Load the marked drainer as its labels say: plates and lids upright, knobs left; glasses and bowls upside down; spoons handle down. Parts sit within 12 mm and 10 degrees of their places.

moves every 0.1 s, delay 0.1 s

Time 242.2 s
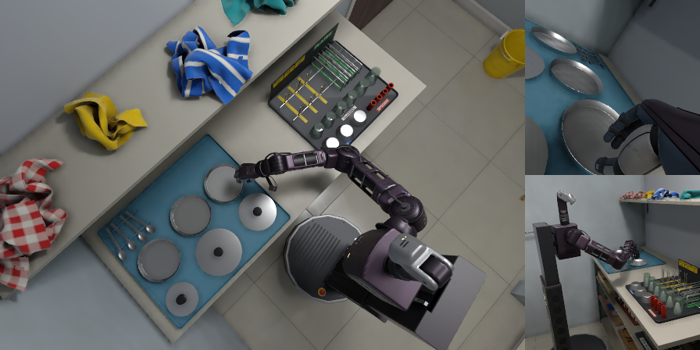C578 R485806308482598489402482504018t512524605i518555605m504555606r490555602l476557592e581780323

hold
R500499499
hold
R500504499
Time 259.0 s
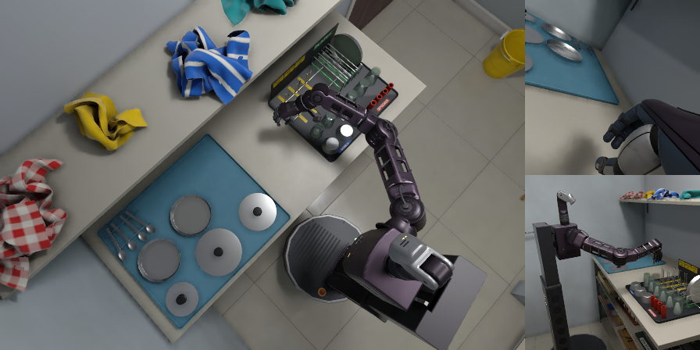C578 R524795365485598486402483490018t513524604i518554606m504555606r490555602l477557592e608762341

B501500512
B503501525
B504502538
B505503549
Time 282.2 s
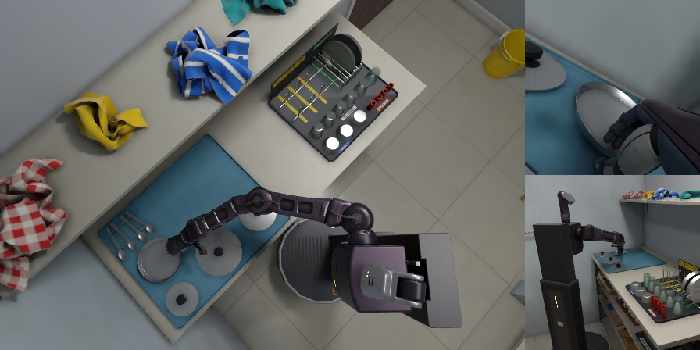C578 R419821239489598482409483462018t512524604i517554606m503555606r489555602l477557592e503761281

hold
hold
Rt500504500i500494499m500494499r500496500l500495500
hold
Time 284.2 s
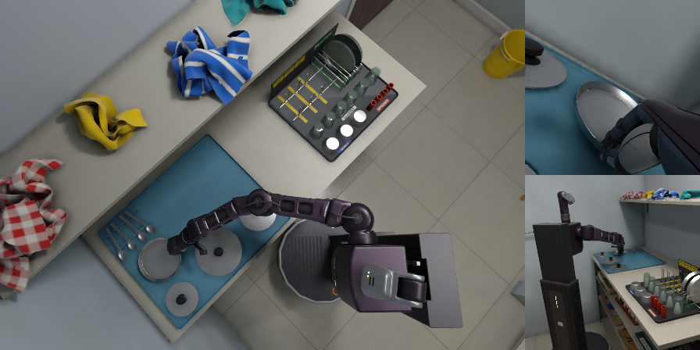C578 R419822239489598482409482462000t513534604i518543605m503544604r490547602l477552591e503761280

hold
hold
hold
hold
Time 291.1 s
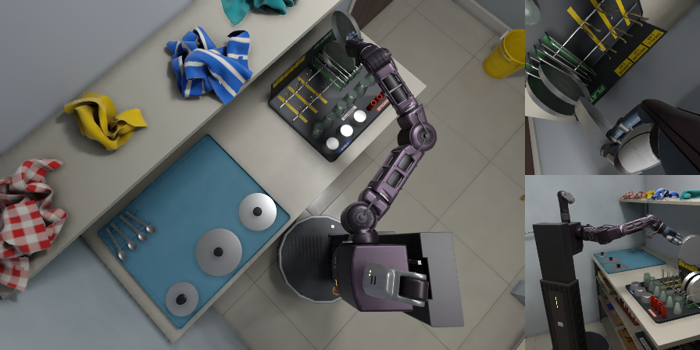C578 R589743423538528588421560515000t515538602i518546606m503545605r490547603l477551591e621728326

R497499498
hold
R497499498501500500500
hold
hold
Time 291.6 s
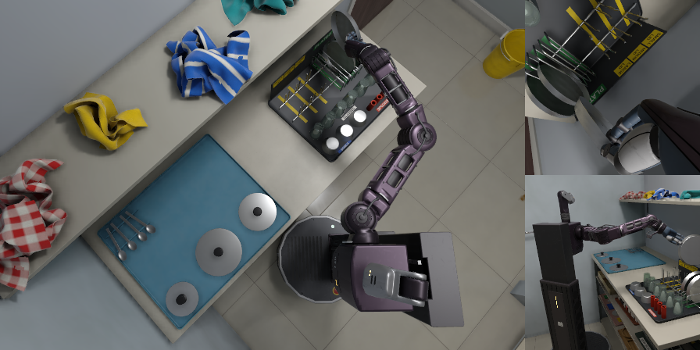C578 R589743423538528588421560515000t515538602i518546606m503545605r490547603l477551591e621728326

R494505492
R489512486
R488525485
R492536489e506519496
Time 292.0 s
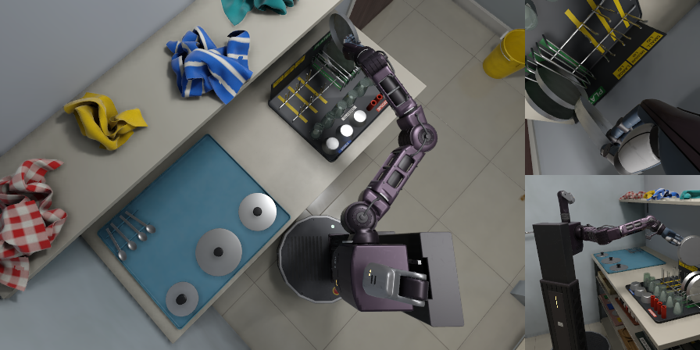C578 R587746421538528588421559515000t515538602i518546606m503545605r490547603l477551591e623729325

R496543495e503523499
R498545498
R499539499
R498532498
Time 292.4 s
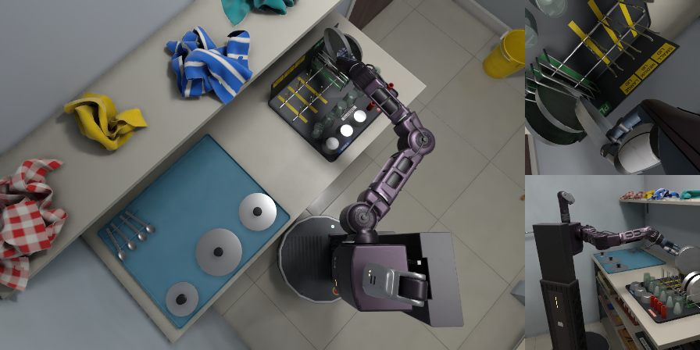C578 R585762418538528588421559515000t515538602i518546606m503545605r490547603l477551591e624737324

R498527497
R498523497
R497516497
R496510496
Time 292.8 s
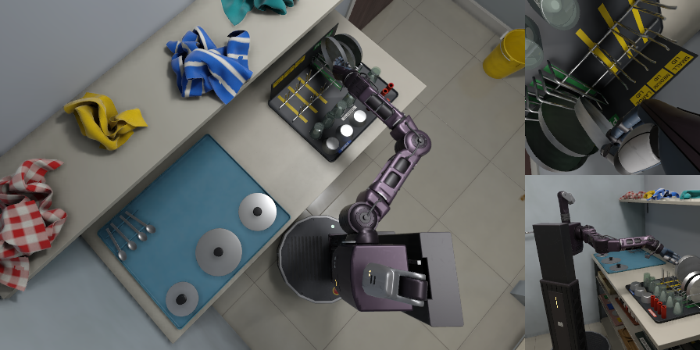C578 R585774418538528588421559515000t515538602i518546606m503545605r490548603l477551591e624742323

R498506497499498500500
R501506500497496500500e499499501
R506508506494492500500e498493502
R508509509491489501500e495491505
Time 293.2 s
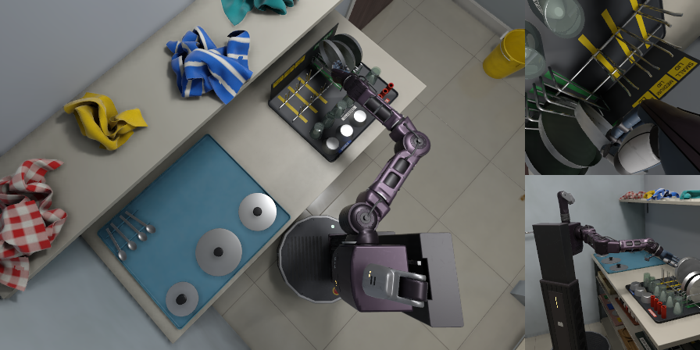C578 R584777417536529589421560512000t515538602i518546606m503545605r490546602l477551591e624743323

R510508511491488501500t504529481
R509507510492489501500t503529481
R505509505495492500500
R502514502497495500500t502529481
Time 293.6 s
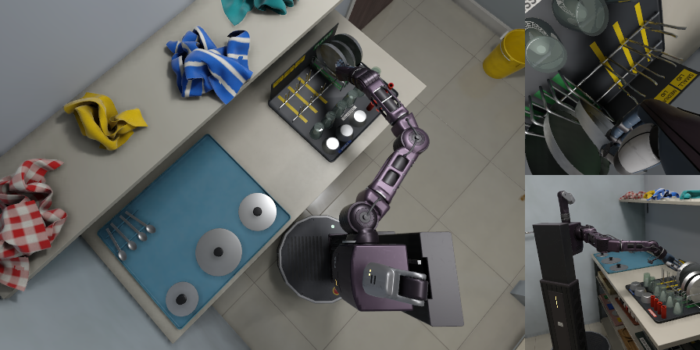C578 R588782422522540589420559493000t515538602i518546606m503545605r490547602l477551591e622741325

R500516500
R500515500
R500509499
R499503498
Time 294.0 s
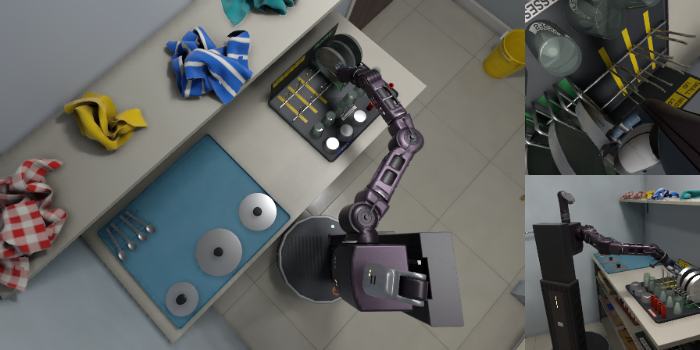C578 R589788423518542589420559488000t515538602i518546606m503545605r490547602l477551591e620745326

hold
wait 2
Rt502516492i499486494m501495497r500498499
Rt499500500i500499500m500499500r500500501
Rt500498500i500502500m500502500r500502500l500502500
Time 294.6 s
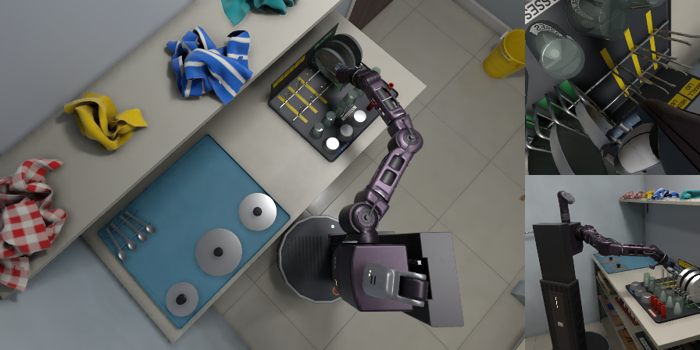C578 R589789423518542589420559488000t515538602i518546606m503545605r490547602l477551591e620745326

Rt499496500i500504500m499504500r500504500l500505500
R499500499t499491500i500510499m500510499r500509499l500509500
Rt498488502m500508500r500507500l500505500
Rt498488502i499505499l500501500
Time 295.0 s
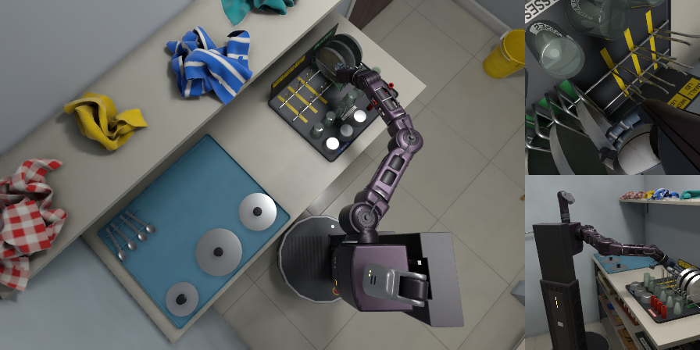C578 R589789423518542589420559488005t515533602i518551606m503550605r490551603l477556591e620745326

Rt499495501i499500499r500501500
Rt499499501
hold
R497498495i500499500
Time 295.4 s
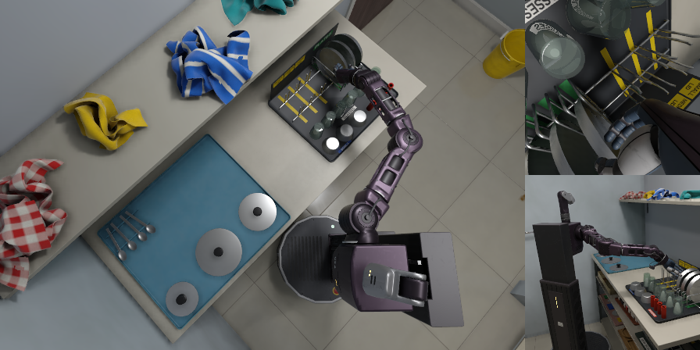C578 R589789423518542589420559488019t513523604i517555605m503555605r490555602l477557591e620745326

R494496488l500500501
R491491483
R489485481
R490483483
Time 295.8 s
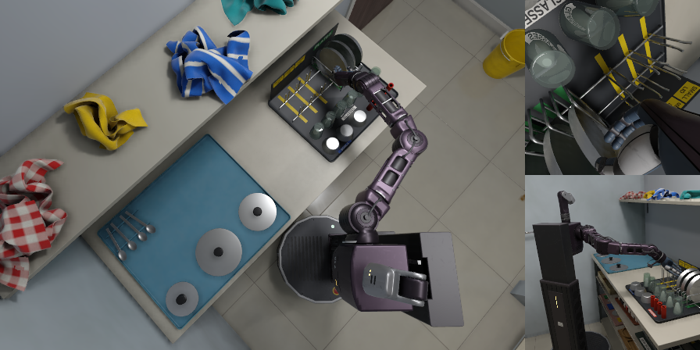C578 R587788420518542589420559488018t513524605i517555605m503555605r490555602l477557592e623743325

R492485487
R495489491
hold
hold
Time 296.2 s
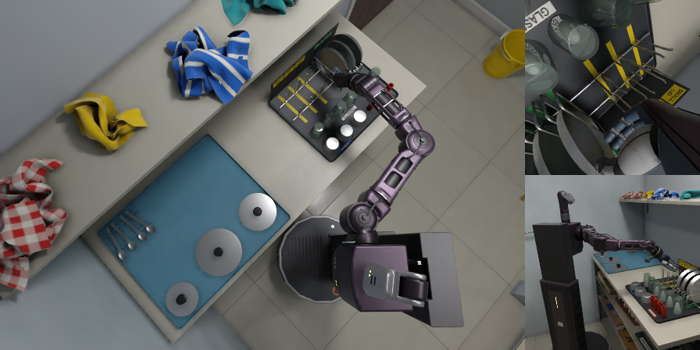C578 R584782414518542589420559488018t513524605i517555605m503555605r490555602l477557592e626739322

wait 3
Rt500499500i500502501
Rt500492501i501510502m500505501r500496498l500499499
Rt500480501i502522502m501517502r501484487l503489495
Rt500471499i502527500m502528501r502479472l505479483
Rt500473498i502524498m502529499r502483459l505478468
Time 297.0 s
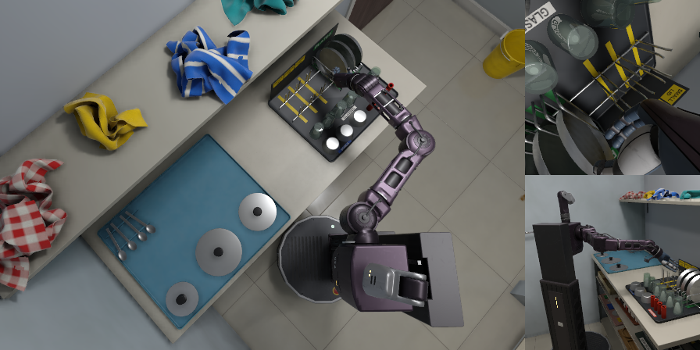C578 R584782414518542589420559488033t512517606i518564607m503560607r490550599l478554591e626739322

Ri501514497r501494467l502487465
Rr500499484l500497475
Rl500500489
Rr500500498
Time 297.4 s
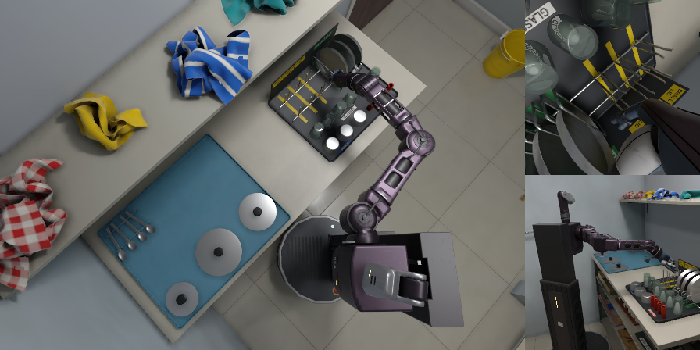C578 R584782414518542589420559488080t513491604i520588605m505589606r492534558l482533554e626739322

R495497494498501501500t500515501i500488501m500489500r500501497l501500499
R489494486495502502500t500516501i500488501
R481490475492504503500t500514501i500488500m500489500
R473487466489506504500t500505500i500491500m500489500
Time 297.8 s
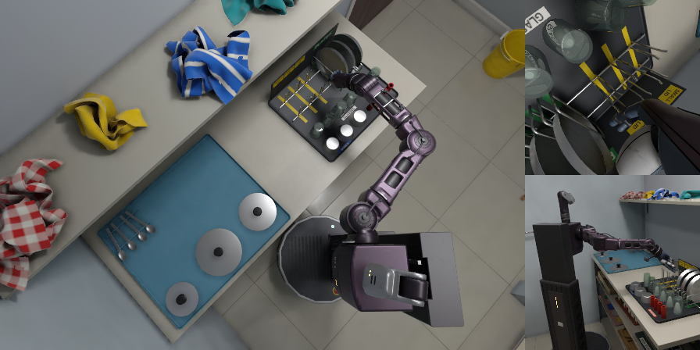C578 R583781413518544588419558488073t513497605i520582606m505584606r491534556l482533551e626737322

R467486458487507505500t500504500i500497500m500495500
R464487455486507506500i500496500m500495500
R463488453484508506500t500505500i500499500
R464489454484508506500t501518498i499492499m500492498r500500498l500500498
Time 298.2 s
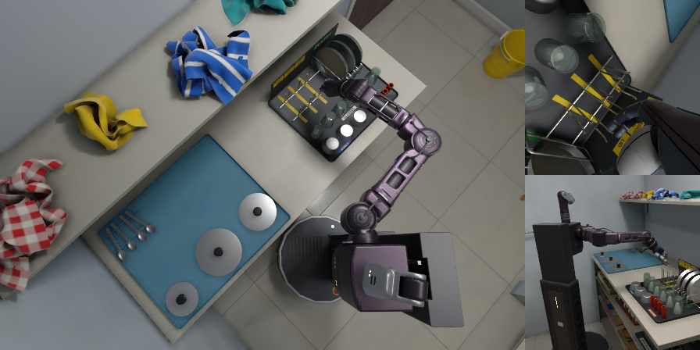C578 R571776397522560577414550486052t513507605i520572606m505573606r491534556l482533550e627731321

R463491453484507506500t500507500i500497500m500496499r500500499l500500499
R463493452484507506500t500497500i500500499m500499500l500500501e490498508
R463494452484507506500i501503500r500500501l500500501
R464495453484508506500i500502500
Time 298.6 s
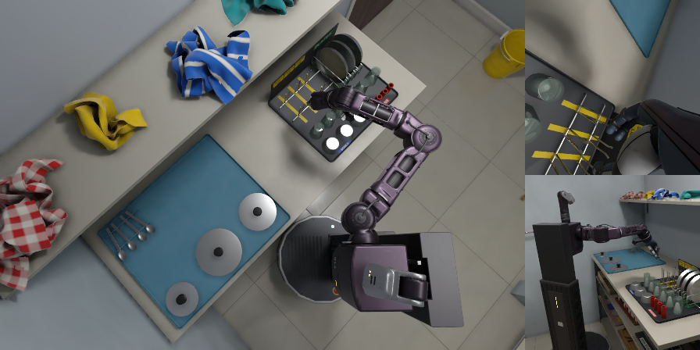C578 R557773378524577559409540485038t513516604i520568605m505568605r492534555l482533549e624727323

R464497453484508506500
R464499452483508506500
R465500452483507506500
R465502452484507506500e484506512
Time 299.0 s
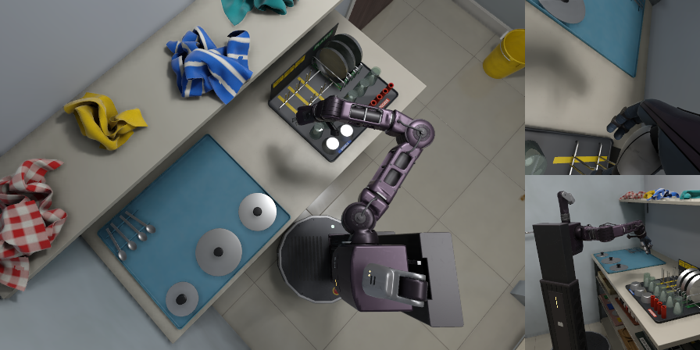C578 R545772361523588541406531488047t513510605i520570605m505569605r492534556l482533550e618726328

R465503453484508506500m500501500e481509513
R465504453484508506500
R466506453484508506500
R466507452484507507500
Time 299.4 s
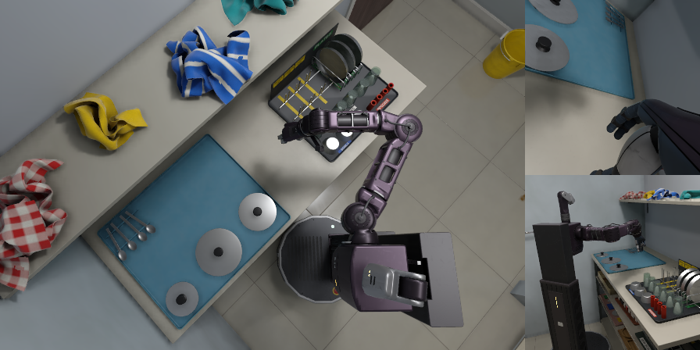C578 R530774339518597515402519493048t513509605i520570605m505569605r492534556l482533550e610728333

R467509453483508507500
R467510453483508506500
R467511453483508506500
R466512453483508506500
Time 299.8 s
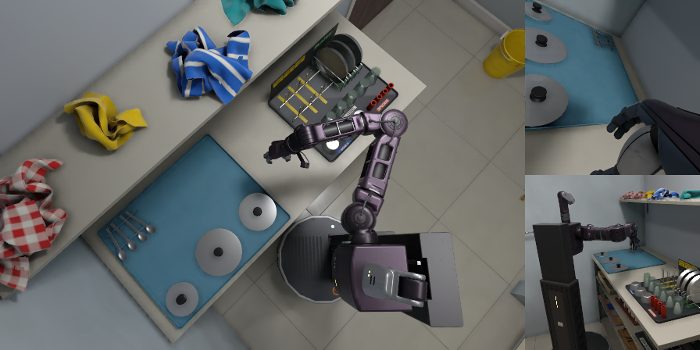C578 R516777319510599491401510500048t513509605i520570605m505570605r492534556l482533550e600730337

R467513454483508506500
R467514454483508506500
R467515454483508506500
R466517454483509506500
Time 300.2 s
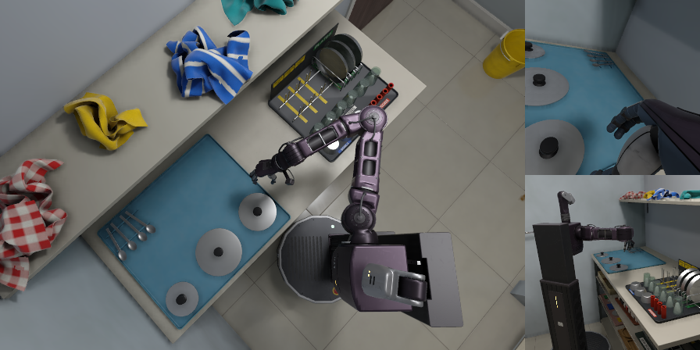C578 R505782303502596471400504508048t513509605i520570605m505570605r492534556l482533550e587733341

R466518455483509506500
R466518456483509507500
R466518456483509507500
R466519456483509506500
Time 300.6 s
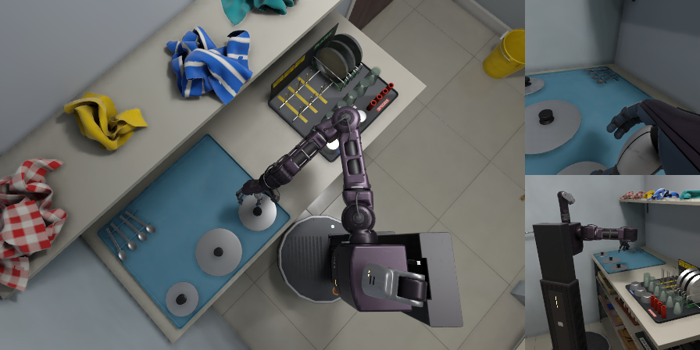C578 R489789282488584447402499520048t513509605i520570605m505570605r492534556l482533550e568738342

R466520456482509506500e450522487
R466520457482509506500e453529482
R467520459483509506500
R469518464484509506500
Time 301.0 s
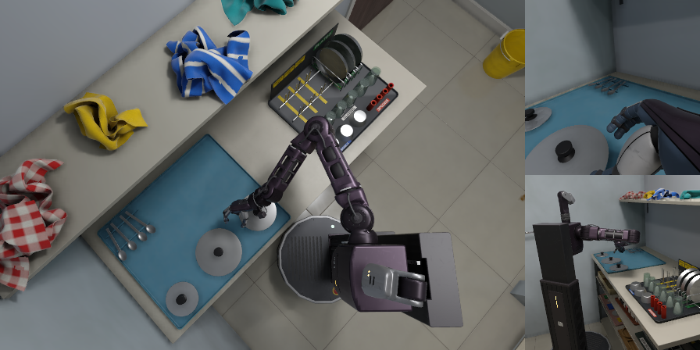C578 R475796263476568431405499532048t513509605i520570605m505570605r492534556l482533550e548747336

R474515471487508505500
R481512479491506504500
R488508488495504502500
R495503494497502501500
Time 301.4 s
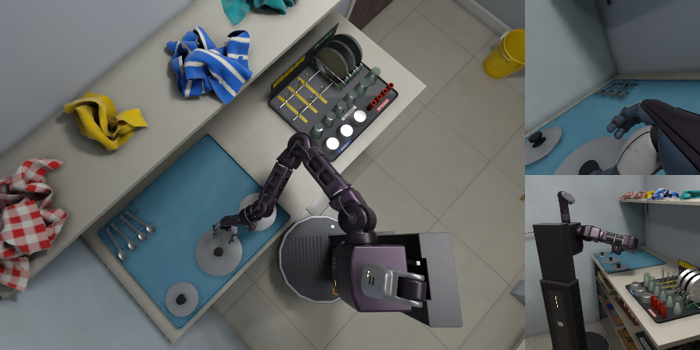C578 R465802251465552422409500541048t513509605i520570605m505570605r492534556l482533550e538761328

hold
hold
hold
R500500500
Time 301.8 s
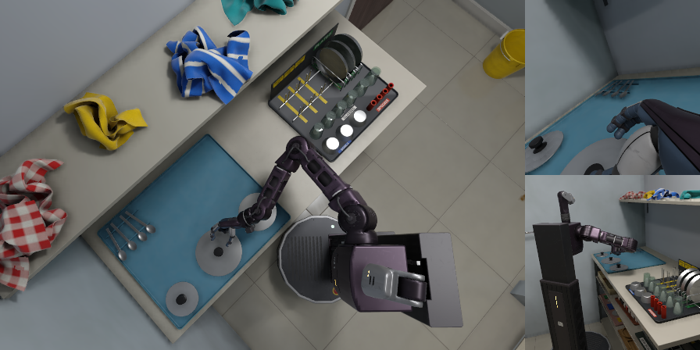C578 R463803249463550421409500542048t513509605i520570605m505570605r492534556l482533550e537764326

R500501499
R499507496e501510496
R497514491501500500500e501518492
R495521487
R495524484
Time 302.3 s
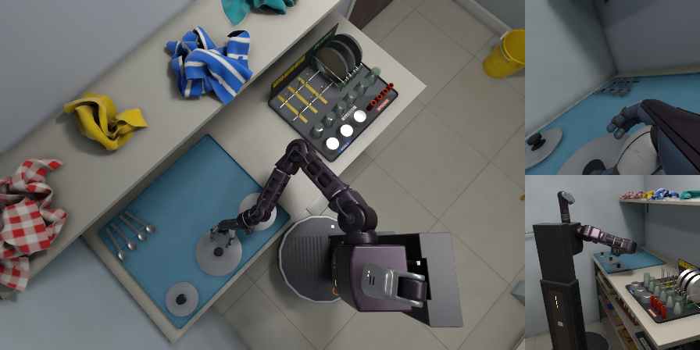C578 R462807247464550422409500542048t513509605i520570605m505570605r492534556l482533550e537767325

R494523483e498525483
R494519484
R495513486
R496508489
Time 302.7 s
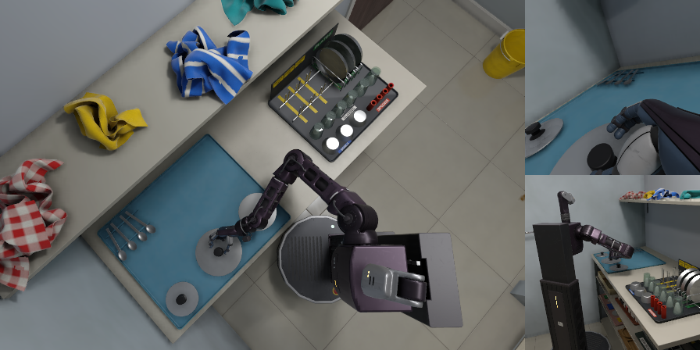C578 R460815242464550422409500542048t513509605i520570605m505570605r492534556l482533550e536776318

R498504493
hold
hold
hold
hold
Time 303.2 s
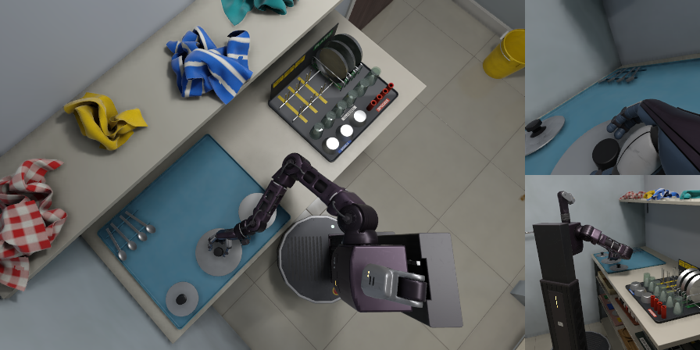C578 R459817239463550422409500542048t513509605i520570605m505570605r492534556l482533550e535779315

hold
R502499500
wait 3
Rt500505500i500495500m500495500
hold
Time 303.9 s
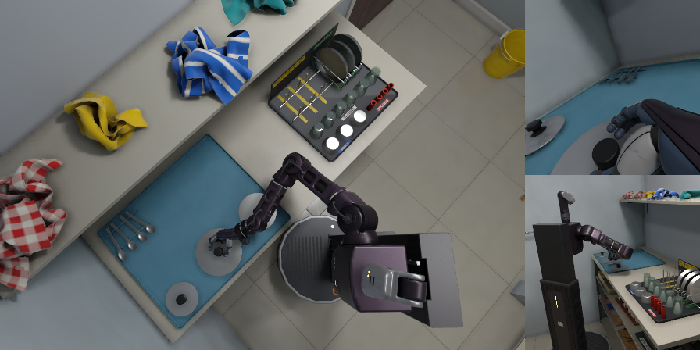C578 R459817239463550422409500542048t513509605i520569605m505570605r492534556l482533550e535779316

Rt500505500i500495500m500495500
Rt500504500i500495500m500495500
Rt500504500i500495500m500495500
Rt500504500i500495500m500495500
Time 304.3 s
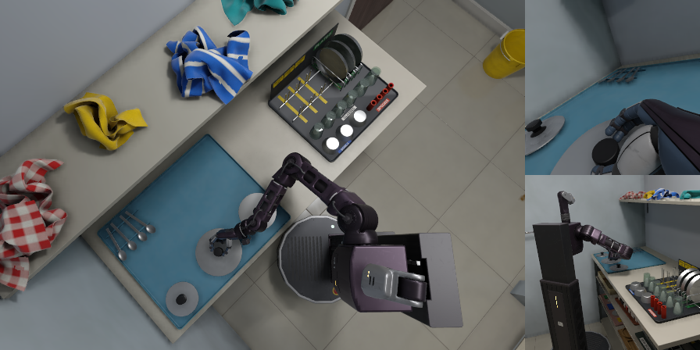C578 R459817239463550422409500542035t513515605i520563605m505563605r492534556l482533550e535779316

Rt500504500i500495500m500495500
Rt500505500i500495500m500495500
Rt500501500i500499500m500499500
Rt500508498i500498499m500497498r500500499
Rt501515496i499495498m500494497r500500497l500500498
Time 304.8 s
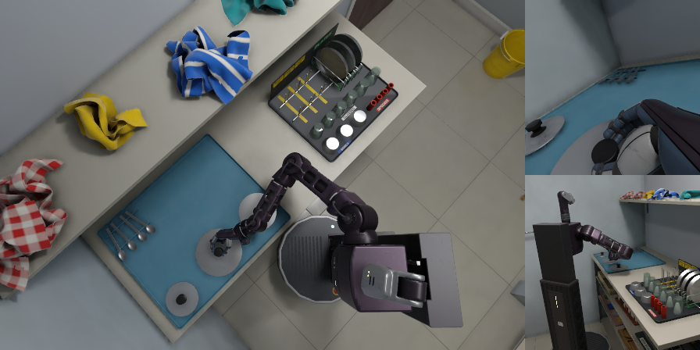C578 R459817239463550422409500542030t513517605i520559605m505559606r492534556l482533550e535779316

Rt501520495i499492498m500491497l501500498
Rt501518495i499492498
Ri499491498m500490497r500500498l501500498
Rr500500498
Rt502517496r500500498l500500498
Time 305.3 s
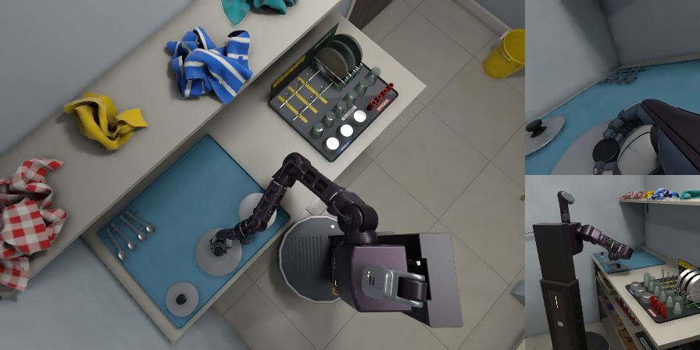C578 R459817239463550422409500542026t512519604i520557605m505560605r492534553l483533548e535779316

hold
Ri499493499r500500498l500500498
R501495499
R501485499
R500472500501500500500m500489496r500501498l500501498
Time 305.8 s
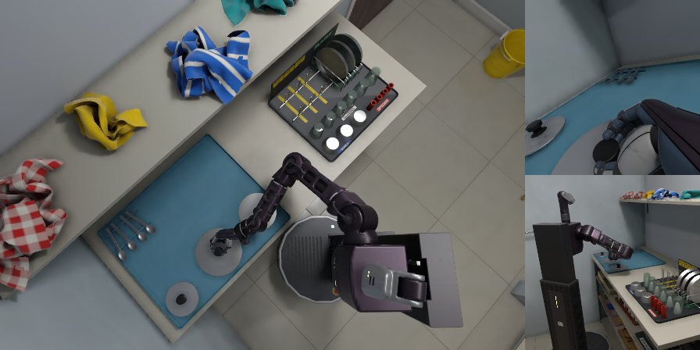C578 R459816240463550422409500542025t512520604i520555605m505560606r492533550l482533545e535778316

R500462504502500500500t502514497i499497499m500490497
R500457513504501499500t502515496m500489496e494466517
R498456527507502497500t502517496i499496499r500501499l500501499
R497458538510502495500
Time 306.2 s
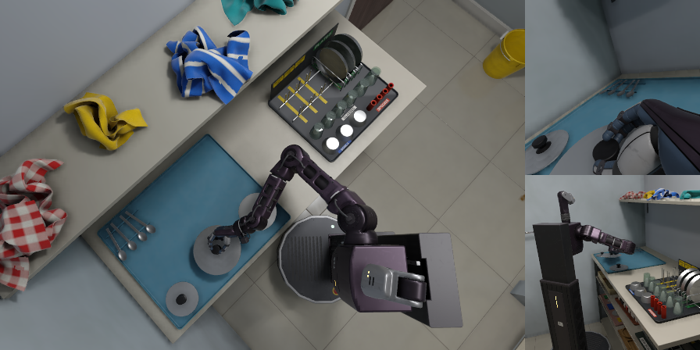C578 R459801243463554424410499543025t514520604i520555605m505560606r492534548l482534543e533770320

R497462544511502494500
R499464547512502494500t500516495i499495498m500488496r499501499
R500467549512502494500
R501468550512502494500
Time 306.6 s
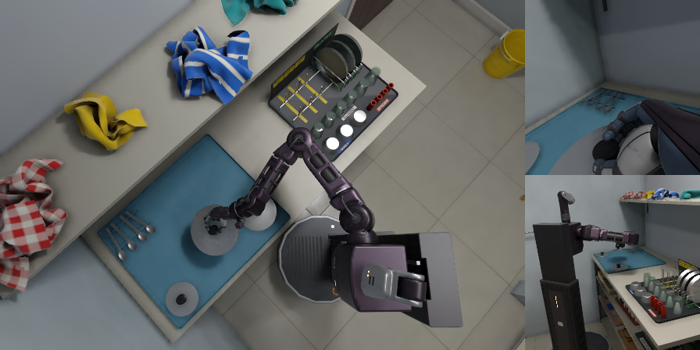C578 R458788259465566433411499546024t514520604i520555605m505560605r492535547l482535543e536752330

R502470550512503493500
R505472551512503493500
R507474551512502494500
R509476552513502494500
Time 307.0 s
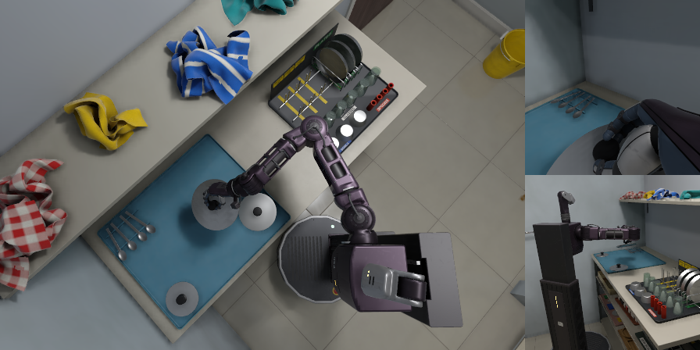C578 R459776283470580448413499549024t514520604i520555605m505560606r491536547l482535543e545741336

R511478552513502494500
R514480552513503494500
R517482552513503494500
R519484552512503494500
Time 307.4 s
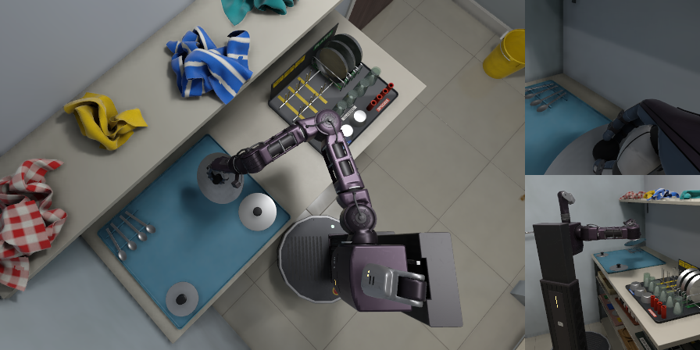C578 R464768305476590464415497552024t514520604i520555605m505560606r491536547l482535543e554737339

R522486551512502493500
R524488550512502493500
R527490549513502494500
R529491548513503494500
